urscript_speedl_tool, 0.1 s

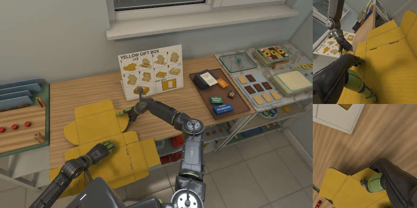R -153 922 557, -95 29 -14, 24 93 27, 0, tips 14 40 124, 17 52 125, 5 53 124, -13 53 123, -28 57 109. L -203 962 329, 1 95 32, -73 22 -65, 96, tips 15 12 123, 21 -105 124, 4 -107 125, -13 -106 122, -28 -104 102. Base. Camera 980, 6 82 58, 100 -7 0

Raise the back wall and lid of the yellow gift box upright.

speedl(in_tool([0.000, 0.000, 0.000, 0.00, 0.00, 0.00]), a=5) # right
rq_move(255) # right
set_thumb([0.000, 0.000, 0.000]) # right
set_index([0.000, 0.000, 0.000]) # right
set_middle([0.000, 0.000, 0.000]) # right
set_ring([0.000, 0.000, 0.000]) # right
set_little([0.000, 0.000, 0.000]) # right
speedl(in_tool([-0.004, -0.005, -0.011, 0.00, 0.00, 0.00]), a=5) # left
rq_move(0) # left
set_thumb([0.001, 0.015, -0.012]) # left
set_index([0.000, 0.000, 0.000]) # left
set_middle([0.000, 0.000, 0.000]) # left
set_ring([0.000, 0.000, 0.000]) # left
set_little([0.000, 0.000, 0.000]) # left
set_base([0.000, 0.000, 0.00])
